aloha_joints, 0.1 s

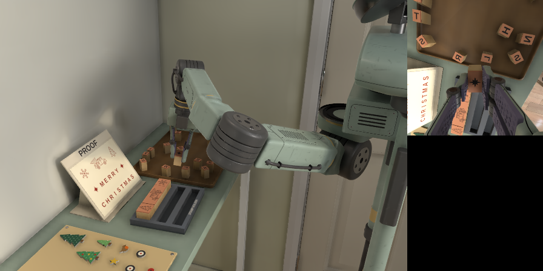R joints -66 108 76 116 75 91 16, 667 34 99, 13 4 -99, -93 -34 -14, 21. Torso joints 585. Base. Camera 170 936 633, 38 -82 -42, -91 -42 0
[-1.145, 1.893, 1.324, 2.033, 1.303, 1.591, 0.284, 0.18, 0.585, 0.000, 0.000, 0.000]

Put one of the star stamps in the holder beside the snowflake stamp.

[-1.299, 1.835, 1.265, 2.112, 1.327, 1.614, 0.471, 0.00, 0.584, 0.000, 0.000, 0.000]
